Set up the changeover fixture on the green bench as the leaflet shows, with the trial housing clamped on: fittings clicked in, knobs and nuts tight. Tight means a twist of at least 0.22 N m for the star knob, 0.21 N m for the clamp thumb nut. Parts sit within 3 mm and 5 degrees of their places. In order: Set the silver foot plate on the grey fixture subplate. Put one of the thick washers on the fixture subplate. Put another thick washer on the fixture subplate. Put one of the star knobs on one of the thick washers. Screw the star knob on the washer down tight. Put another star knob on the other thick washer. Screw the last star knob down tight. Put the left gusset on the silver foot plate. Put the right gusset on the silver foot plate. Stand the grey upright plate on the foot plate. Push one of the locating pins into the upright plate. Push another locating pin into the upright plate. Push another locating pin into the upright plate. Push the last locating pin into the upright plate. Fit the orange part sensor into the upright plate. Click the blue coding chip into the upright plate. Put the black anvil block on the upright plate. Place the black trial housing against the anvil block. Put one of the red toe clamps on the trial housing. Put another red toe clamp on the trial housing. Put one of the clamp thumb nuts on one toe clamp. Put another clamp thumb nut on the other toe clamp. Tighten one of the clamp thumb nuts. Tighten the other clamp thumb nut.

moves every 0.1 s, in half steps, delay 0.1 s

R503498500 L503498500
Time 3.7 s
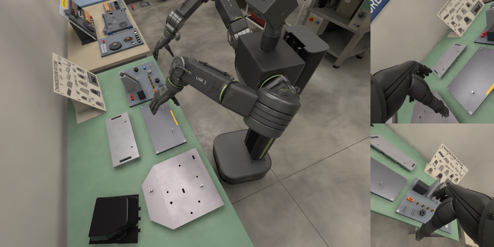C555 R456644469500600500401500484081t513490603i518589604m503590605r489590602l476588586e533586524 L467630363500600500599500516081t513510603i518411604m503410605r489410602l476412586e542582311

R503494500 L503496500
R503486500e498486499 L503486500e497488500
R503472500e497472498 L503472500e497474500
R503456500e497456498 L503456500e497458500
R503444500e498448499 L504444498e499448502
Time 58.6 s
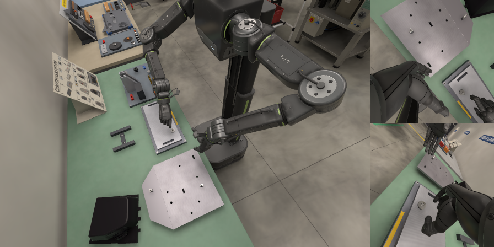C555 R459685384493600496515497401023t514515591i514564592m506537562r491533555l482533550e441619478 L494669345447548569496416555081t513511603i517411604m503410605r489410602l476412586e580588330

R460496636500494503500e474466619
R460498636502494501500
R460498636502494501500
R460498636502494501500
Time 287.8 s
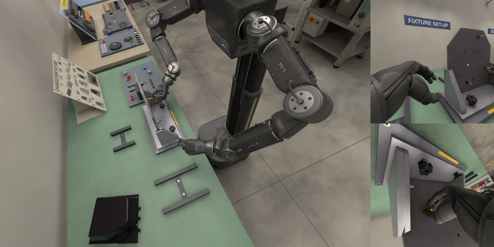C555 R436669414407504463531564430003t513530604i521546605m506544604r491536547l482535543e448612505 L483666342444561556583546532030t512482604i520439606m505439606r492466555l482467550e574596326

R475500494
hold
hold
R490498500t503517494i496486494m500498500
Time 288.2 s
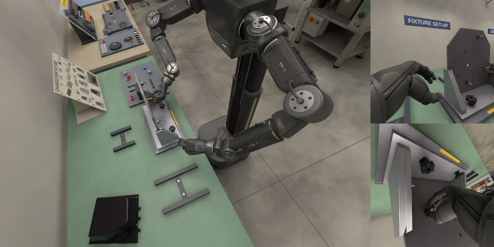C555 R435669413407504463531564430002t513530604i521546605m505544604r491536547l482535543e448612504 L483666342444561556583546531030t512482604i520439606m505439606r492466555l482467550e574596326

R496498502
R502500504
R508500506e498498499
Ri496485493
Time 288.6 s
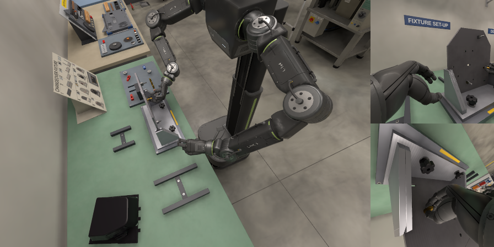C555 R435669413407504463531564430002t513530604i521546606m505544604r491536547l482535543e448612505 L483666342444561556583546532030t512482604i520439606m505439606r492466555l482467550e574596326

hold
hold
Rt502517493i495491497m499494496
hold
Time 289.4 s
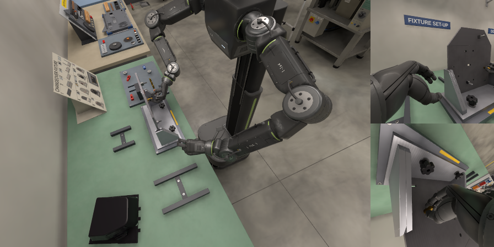C555 R435670414407504463531564430001t512531604i522546606m505544604r491536547l482535543e448612504 L482666342444561556583546531030t512482604i520439606m505439606r492466555l482467550e574596326

R487496501
R486496500
R486496500
hold
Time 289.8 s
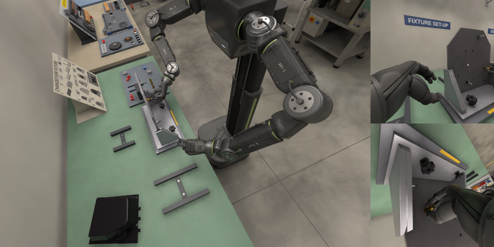C555 R435669414407505463531564430001t512532603i522546606m505544604r491536547l482535543e448611504 L483666342444561556583546532030t512482604i520439606m505439606r492466555l482467550e575596326

R492498501
R496498502
R501498506
R504498505
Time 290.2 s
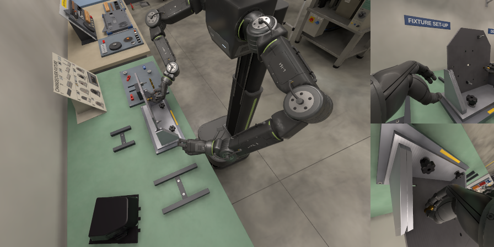C555 R435669414407505463531564430000t513532603i522547606m505544604r491536547l482535543e448611505 L483666342444561556583546532030t512482604i520439606m505439606r492466555l482467550e574596326

R504498505
hold
hold
Rt502516494i496488495m500493497
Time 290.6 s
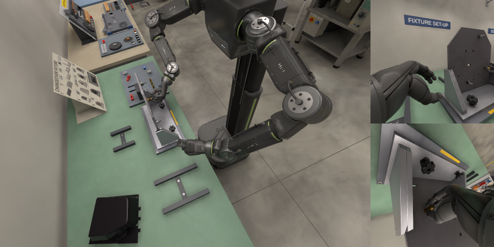C555 R435669414407504463531564430001t513532603i522547606m505544604r491536547l482535543e448612505 L482666342444561556583546532030t512482604i520439606m505439606r492466555l482467550e574596326

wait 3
Rt502514495i496489496m500494497r500500501
R502498504t501504498i498497498m500501499r500499503l500500502
Rt500493500i498506499m501510500r500498507l501498506
Rt500490501i499509499m501512501r500499504
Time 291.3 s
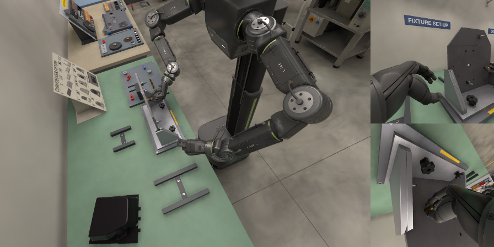C555 R435669414407504463531564430002t513532603i522549606m505545604r491535549l482535544e448612505 L482666342444561556583546532030t512482604i520439606m505439606r492466555l482467550e574596326

Rt500489501i499508499m501512501l500499502
Rt500493501i499506500r500500502l500500502
Rt500498500i499502500m500502500
Ri499500500m500499500
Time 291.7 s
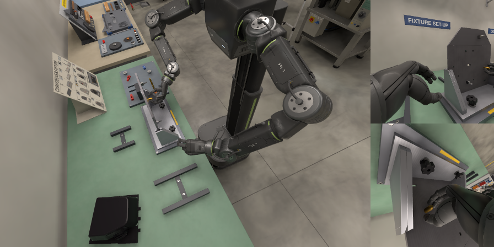C555 R435669414407504463531564430024t513522604i520558605m506558605r491534553l482533549e448612505 L483666342444561556583546531030t512482604i520439606m505439606r492466555l482467550e574596326

Ri500499500r500500502l500500501
hold
R507498505
R516498509
R525498513
R530500514
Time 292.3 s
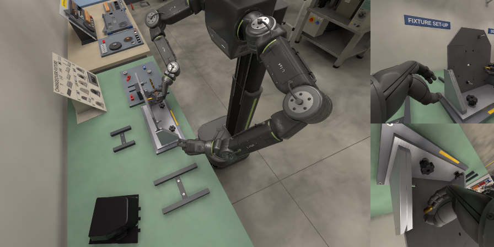C555 R436669415407504463531564430022t513522604i520557605m506557605r491534556l482533550e448612505 L482666342444561556583546532030t512482604i520439606m505439606r492466555l482467550e574596326

R525500513
hold
R507498505
hold
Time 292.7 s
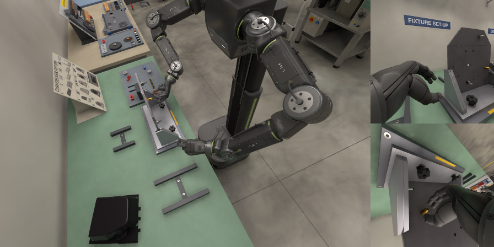C555 R440669416407504463531564430022t513522604i520557605m506557605r491534556l482533550e449613506 L483666342444561556583546532030t512482604i520439606m505439606r492466555l482467550e574596326

hold
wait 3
R521498512
R538500522500502497500e504506505
R542500537495510489500e506510519
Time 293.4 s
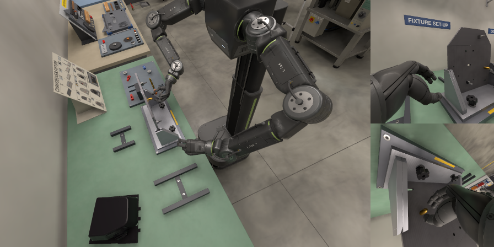C555 R441669417407504463531564430022t513522604i520557605m506557605r491534556l482533550e449613506 L482666342444561556583546532030t512482604i520439606m505439606r492466555l482467550e574596326

R531502549491518479500e508508533
R511502554486524471500e509504546
R493502554484526467500
R482502553484528464500
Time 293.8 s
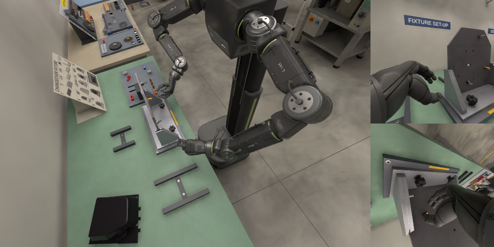C555 R446670425405514472531557424022t513522604i520557605m506557605r491534556l482533550e450614511 L483666342444561556583546532030t512482604i520439606m505439606r492466555l482467550e574596326

R477502553484530464500
R477502553484530464500
R477502553485530465500
R476502551485528465500
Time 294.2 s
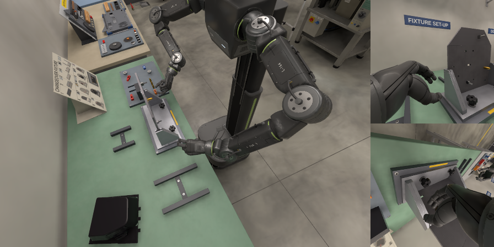C555 R442671433406532485528543414022t513522604i520557605m506557605r491534556l482533550e452614520 L482666342444561556583546532030t512482604i520439606m505439606r492466555l482467550e574596326

R476502551484528464500
R475502553484528464500
R475502553484530464500e514476549
R476502554484530464500e514472546
